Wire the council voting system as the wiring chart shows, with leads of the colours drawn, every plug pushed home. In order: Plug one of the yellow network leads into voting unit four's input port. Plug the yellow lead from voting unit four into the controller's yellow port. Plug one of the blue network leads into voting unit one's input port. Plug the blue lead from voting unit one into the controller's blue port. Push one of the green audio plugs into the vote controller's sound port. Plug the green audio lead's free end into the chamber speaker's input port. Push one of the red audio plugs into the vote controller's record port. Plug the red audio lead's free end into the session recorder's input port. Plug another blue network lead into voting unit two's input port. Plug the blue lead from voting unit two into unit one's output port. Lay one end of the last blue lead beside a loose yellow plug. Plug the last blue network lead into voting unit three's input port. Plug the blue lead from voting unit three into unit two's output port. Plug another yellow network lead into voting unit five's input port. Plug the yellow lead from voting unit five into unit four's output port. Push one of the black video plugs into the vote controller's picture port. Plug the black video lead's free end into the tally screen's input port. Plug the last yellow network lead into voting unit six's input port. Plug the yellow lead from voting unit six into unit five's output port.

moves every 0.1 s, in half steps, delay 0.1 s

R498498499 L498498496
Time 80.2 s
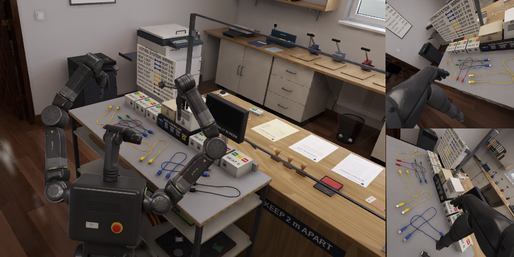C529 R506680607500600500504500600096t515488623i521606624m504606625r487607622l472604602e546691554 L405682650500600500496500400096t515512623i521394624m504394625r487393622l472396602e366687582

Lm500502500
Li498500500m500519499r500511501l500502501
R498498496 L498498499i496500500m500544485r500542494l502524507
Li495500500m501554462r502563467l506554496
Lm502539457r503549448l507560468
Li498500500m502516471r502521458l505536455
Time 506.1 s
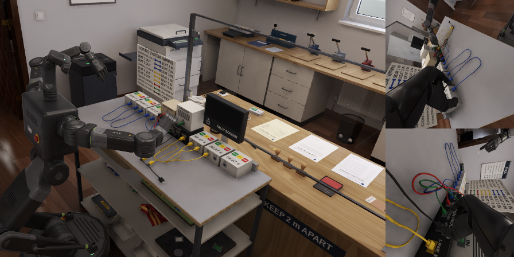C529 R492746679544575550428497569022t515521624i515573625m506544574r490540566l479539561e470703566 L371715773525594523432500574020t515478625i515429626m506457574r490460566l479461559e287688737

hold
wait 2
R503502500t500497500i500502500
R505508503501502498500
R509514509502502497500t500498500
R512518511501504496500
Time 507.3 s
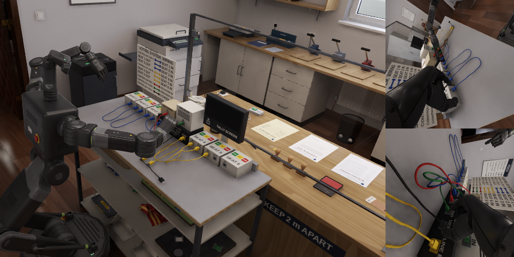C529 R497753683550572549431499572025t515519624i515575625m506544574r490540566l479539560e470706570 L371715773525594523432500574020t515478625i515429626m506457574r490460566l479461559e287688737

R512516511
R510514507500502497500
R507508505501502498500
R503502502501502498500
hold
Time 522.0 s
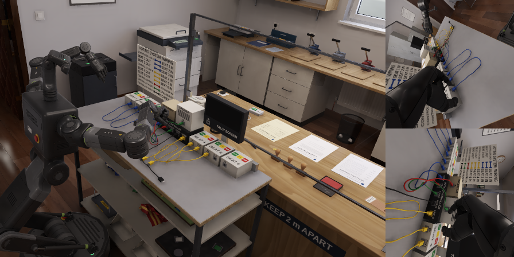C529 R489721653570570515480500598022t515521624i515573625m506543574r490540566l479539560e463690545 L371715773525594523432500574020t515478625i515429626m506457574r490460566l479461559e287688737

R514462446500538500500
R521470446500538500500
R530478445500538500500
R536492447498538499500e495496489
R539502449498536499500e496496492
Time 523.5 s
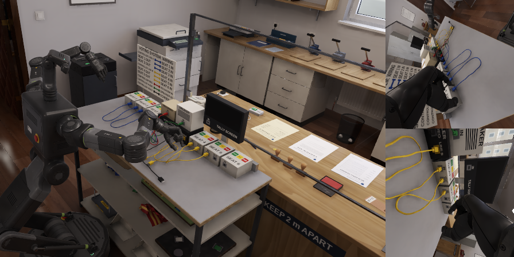C529 R507738615551569449571500571022t515521624i515573625m506543574r490540566l479539560e463695544 L371715773525594523432500574020t515478625i515429626m506457574r490460566l479461559e287688737

R512560467500530500500e508510516
R509550470500524500500e506506512
R505532479500514500500
R501516488500508500500
R499504494
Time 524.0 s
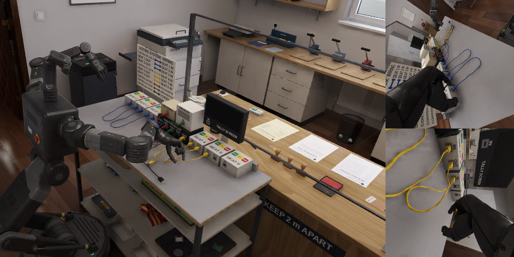C529 R509750609541569441582500557022t515521624i515573625m506543574r490540566l479539560e464697546 L372715773525594523432500574020t515478625i515429626m506457574r490460566l479461559e287689738

hold
hold
hold
B496500500
B485500500
B469500500
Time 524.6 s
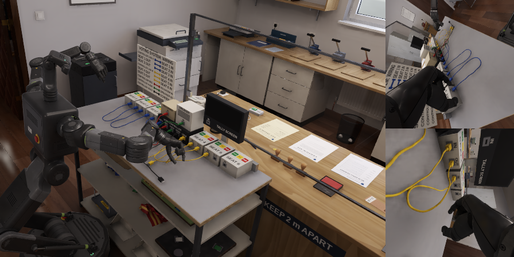C529 R508750608540569440583501556022t515521624i515573625m506543574r490540566l479539560e462697545 L371716772525594523432500574020t515478625i515429626m506457574r490460566l479461559e285689736

B456500500
B448500500
R496496495 B448500500
B456500500
B468500500
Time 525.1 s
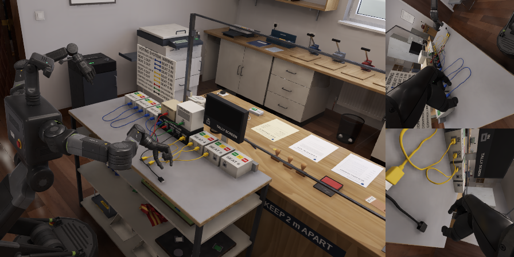C529 R488749589541569441583499556022t515521624i515573625m506543574r490540566l479539560e444697528 L350714754526594524432500574020t515478625i515429626m506457574r490460566l479461559e267689719

B484500499
hold
hold
hold
hold
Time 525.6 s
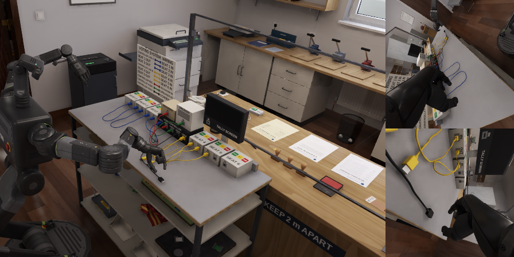C529 R487750588540569440583500556022t515521624i515573625m506543574r490540566l479539560e441697526 L350716753525594523433500574020t515478625i515429626m506457574r490460566l479461559e265689717

hold
hold
hold
hold
R500512500
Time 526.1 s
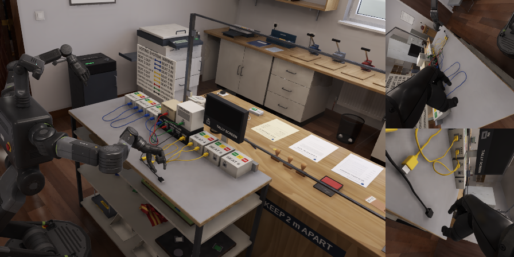C529 R486750587541569440583500556022t515521624i515573625m506543574r490540566l479539560e441697525 L349715752525594523432500574020t515478625i515429626m506457574r490460566l479461559e264689717

R500528500500498500500t500505499i500495499m500500499r500500499l500500499
R502544501498496499500t500501500i500499500m500501500r500500501l501500500
R500552503498494499500t500504500i500496500r499500500
R500552503t500498501i500502501r500500501
R500542500
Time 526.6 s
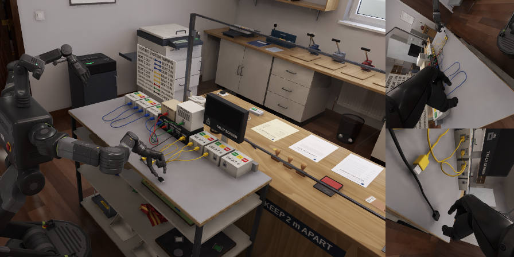C529 R487759588543569441581500559017t515524624i515570625m507544574r490540566l479539560e442700527 L349715752525594523432500574020t515478625i515429626m506457574r490460566l479461559e264689717

R498530499500498500500
R498518499
hold
hold
hold
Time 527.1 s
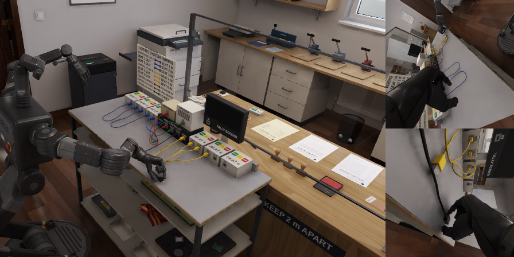C529 R487765588543569441580500559021t515522625i515572626m507544574r490540566l479539560e442702528 L349715752525594523433500574020t515478625i515429626m506457574r490460566l479461559e264689717

Rt500506500i500494500
R501498498
Rt500506500i500494500
Rt500505500i500494500
Rt500504500i500494500
R498498499t500504500i500493500
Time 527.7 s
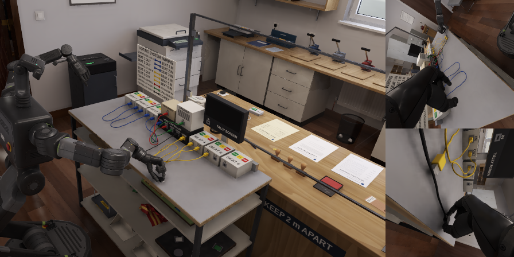C529 R487765588543569441580500559009t515530625i515564626m507544574r490540566l479539560e442702528 L349715752525594523433500574020t515478625i515429626m506457574r490460566l479461559e264689717

R497492500t500504498i501494498r500500499
R497482500t501512496i502488495m500500497r500500497l500500498
R496470502t502520493i503482492
R495462504t502521493i503481493m500500497r500500497l500500497e500480497
R495458507m500500497r500500497e500482497
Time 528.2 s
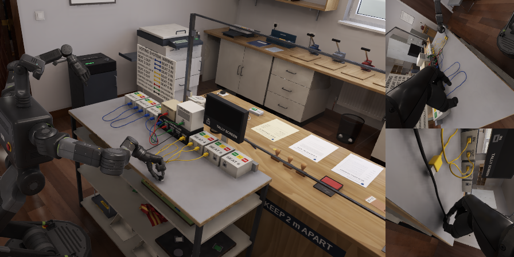C529 R486761589543569441580500559007t515531624i515561625m507544572r490540564l479539558e442700528 L349715752525594523433500574020t515478625i515429626m506457574r490460566l479461559e264689717

R495460504m500500497r500500497l501500498e498486499
R496470502m500500497r500500497l501501498
R497482500m500500497r500500497l500501498
R498490499
R500494500m500500497r500501498l500500498
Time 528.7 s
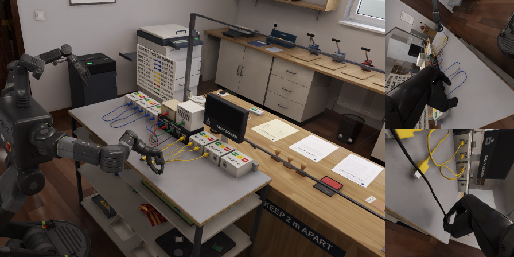C529 R486754590543569441580500559007t515531624i515561625m507544567r491540559l479540554e442698528 L349715752525594523433500574020t515478625i515429626m506457574r490460566l479461559e264689717

hold
Rm500500497r499501498l500501498
hold
R498494499500498497500
R496486502498492496500m500501499r500502499l500501499
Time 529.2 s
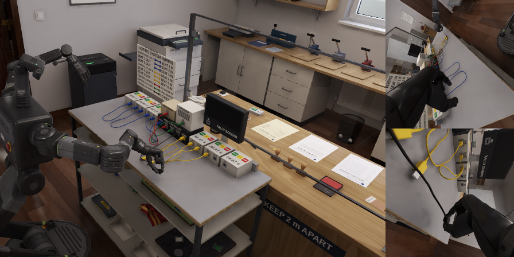C529 R486754590544568441580500560007t515531624i515561625m507544563r490541557l478541552e442698528 L349715752525594523433500574020t515478625i515429626m506457574r490460566l479461559e264689717

R492476504496486495500
R489468509496480495500
R486460512496474492500
R484454516494468491500
R483450517494466491500
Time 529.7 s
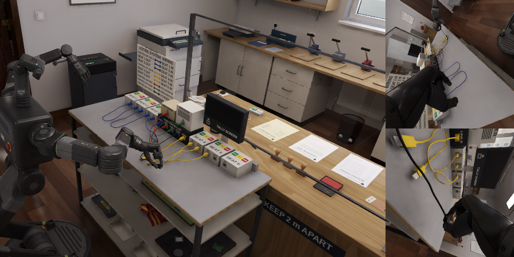C529 R484745593558563449567498574007t515531624i515561625m507545563r490543556l478542551e440697523 L349715752525594523433500574020t515478625i515429626m506457574r490460566l479461559e264689717

R482450519493466490500
R483450520495466489500
R482452522495464489500
R482452522496464492500
R480452520496462495500
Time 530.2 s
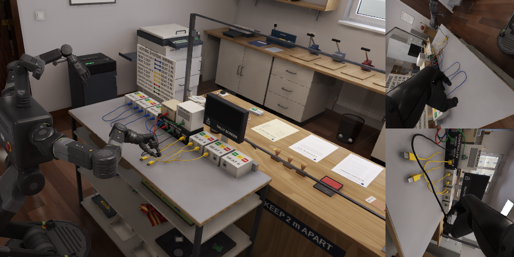C529 R480733600576555466541498591007t515531624i515561625m507545563r490543556l478542551e436697516 L349715752525594523433500574020t515478625i515429626m506457574r490460566l479461559e264689717

R479450522500462497500
R479452522500462497500
R480454525501462496500
R480456525501464496500
R480458525501464496500
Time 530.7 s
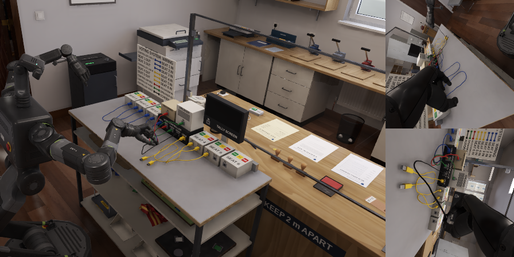C529 R475721607585552493509498600007t515531624i515561625m507545563r490543556l478542551e431698508 L349715752525594523433500574020t515478625i515429626m506457574r490460566l479461559e264689717

R480460525500464497500
R480464528498464499500
R482468529499464502500
R483470530498464506500
R485472531497464510500
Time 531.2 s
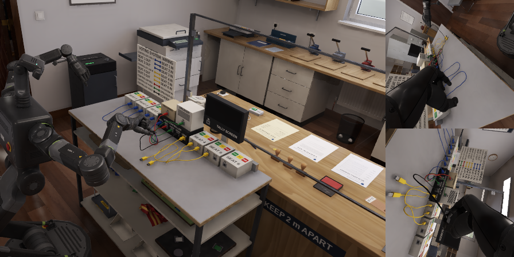C529 R470713615583552519478499597007t515531624i515561625m507545563r490543556l478542551e430697507 L349715752525594523433500574020t515478625i515429626m506457574r490460566l479461559e264689717

R484474533496464512500
R483476534495464511500e509474519
R483478534496466509500
R486480534496468509500 L498498499
R485486531497470510500
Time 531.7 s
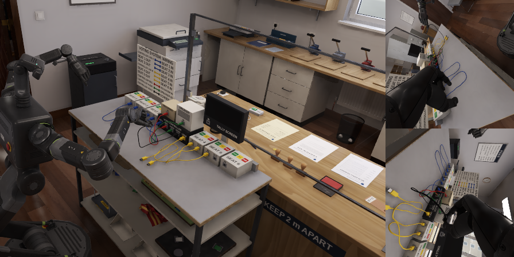C529 R466707625569560540450499587007t515531624i515561625m507545563r490543556l478542551e433692511 L349715752525594523432500574020t515478625i515429626m506457574r490460566l479461559e264689717

R489488526497476508500
R492490519498482506500
R495494511499490504500
hold
R498498499500498500500
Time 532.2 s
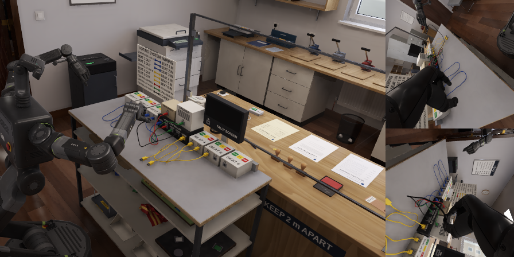C529 R464706630560564548439498579007t515531624i515561625m507545563r490543556l478542551e435690516 L349715752525594523433500574020t515478625i515429626m506457574r490460566l479461559e264689717

hold
hold
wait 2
R498498499 B503496500
B510486500
B519475500
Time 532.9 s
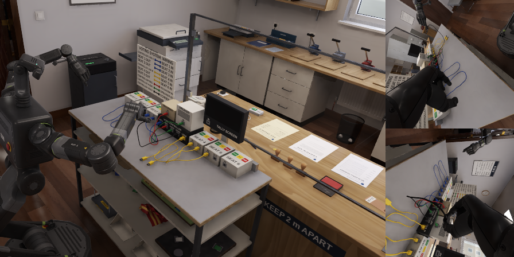C529 R465705630560564548438498579007t515531624i515561625m507545563r490543556l478542551e438690515 L350715752526594523433500574020t515478625i515429626m506457574r490460566l479461559e267689716

B526465500
B532457500
B536451501
B538449501
B537450500
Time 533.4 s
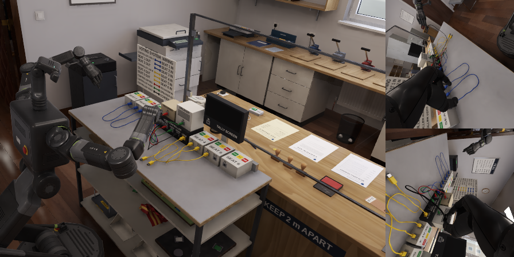C529 R491706625559564549438498579007t515531624i515561625m507545563r490543556l478542551e466690510 L376715746525594523432500574020t515478625i515429626m506457574r490460566l479461559e295689711

B534454500
B529460500
B524467500
B516478500
B508490500
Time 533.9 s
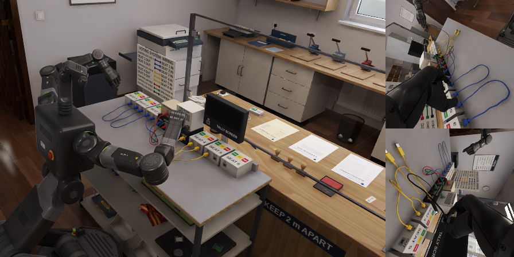C529 R518706619559564549438498578007t515531624i515561625m507545563r490543556l478542551e489690505 L403715741525594523432499574020t515478625i515429626m506457574r490460566l479461559e318689706

hold
hold
hold
hold
hold
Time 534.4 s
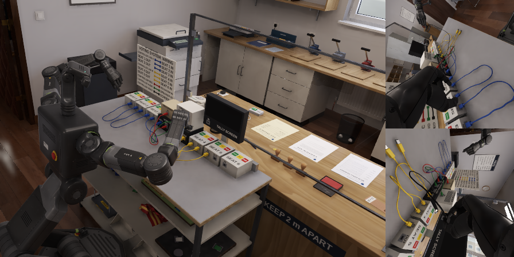C529 R518705620560564549438498578007t515531624i515561625m507545563r490543556l478542551e490690505 L403715741525594523432500574020t515478625i515429626m506457574r490460566l479461559e319689706

hold
hold
hold
hold
hold
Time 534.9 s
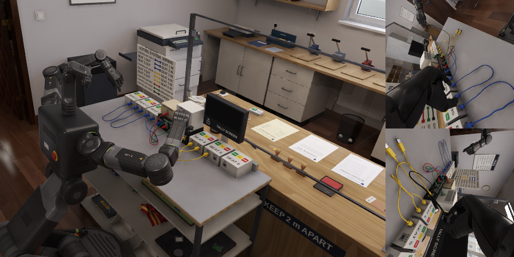C529 R519706619559564549438498578007t515531624i515561625m507545563r490543556l478542551e490690505 L404715741525594523432500574020t515478625i515429626m506457574r490460566l479461559e319689706

hold
Rt501519494
hold
hold
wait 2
R504508518
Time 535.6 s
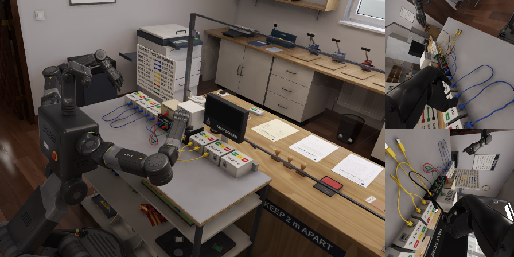C529 R519706619559564549438498578007t515531624i515561625m507545563r490543556l478542551e490690505 L403715741525594523432500574020t515478625i515429626m506457574r490460566l479461559e319689706

R513518541499498502500
R518530567499496502500
R522536582499496502500
R524542593498494503500
R528544599496494502500e531492598
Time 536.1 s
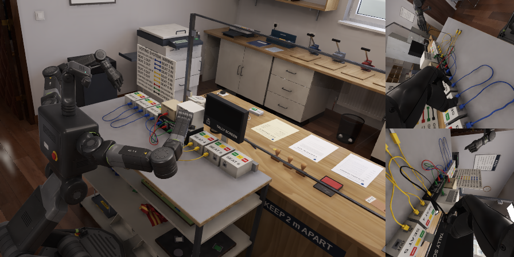C529 R523714636557566549436498577007t515531624i515561625m507545563r490543556l478542551e497687520 L404715741525594523432500574020t515478625i515429626m506457574r490460566l479461559e319689706

R529544600496494502500e526496605
R532542599499494502500e522506607
R537538596499494502500
R543530592499496502500
R542516572
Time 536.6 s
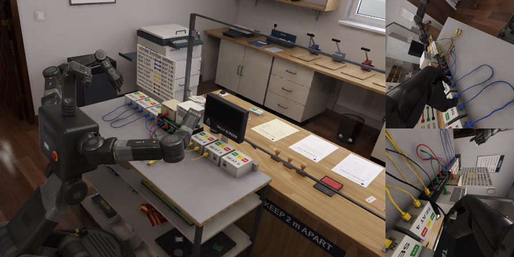C529 R531724659553569550432499573007t515531624i515561625m507545563r490543556l478542551e502690548 L404715741525594523432500574020t515478625i515429626m506457574r490460566l479461559e319689706

R541506549
R530498527
R518496513
hold
hold
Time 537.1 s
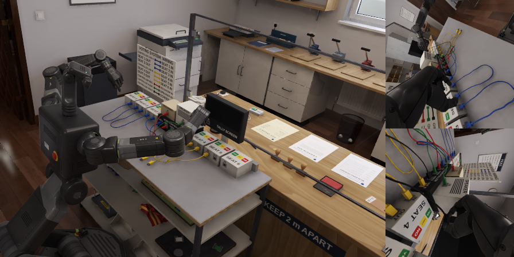C529 R539725670552569550432498573007t515531624i515561625m507545563r490543556l478542551e502693558 L403715741525594523432500574020t515478625i515429626m506457574r490460566l479461559e319689706

hold
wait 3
R501496498
R509496504
R516498509497502500500
R516500509
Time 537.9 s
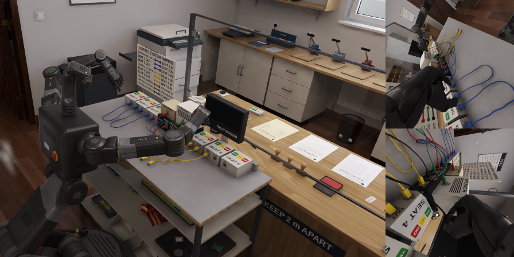C529 R540725670552569550432498573007t515531624i515561625m507545563r490543556l478542551e501694561 L403715741525594523432500574020t515478625i515429626m506457574r490460566l479461559e319689706

R511498508
R509496504
R508496503
R508498503e497498515
R509500504e495496511
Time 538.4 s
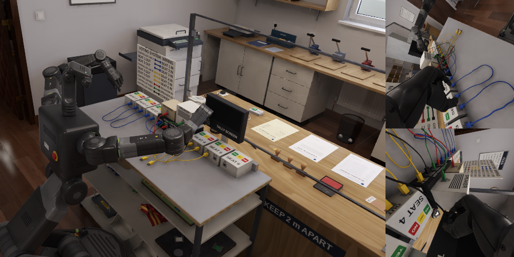C529 R542725672552570549432499574007t516531624i515561625m507545563r490543556l478542551e500694564 L403715741525594523432500574020t515478625i515429626m506457574r490460566l479461559e319689706

hold
R508500503
hold
hold
hold
